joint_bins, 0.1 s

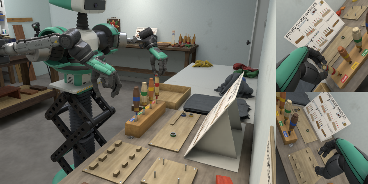R joints 66 95 -49 109 109 -65 -21, 437 -384 255, 0 0 -100, 82 57 0, 34, tips 15 22 125, 24 71 126, 6 71 126, -10 41 66, -21 39 59. L joints 84 49 -69 126 62 -81 54, 448 69 226, 0 -2 -100, -94 34 0, 15, tips 15 -32 124, 25 -64 126, 6 -59 125, -10 -43 56, -22 -42 51. Torso joints 276. Base. Camera 901 -1038 524, -43 84 -32, 89 45 0

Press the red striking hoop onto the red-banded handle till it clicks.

128 128 128 128 128 128 128 90 128 128 128 128 128 128 128 128 128 128 128 128 128 128 128 128 128 128 128 128 128 128 47 128 128 128 128 128 128 128 128 128 128 128 128 128 128 128 128 128 128 128
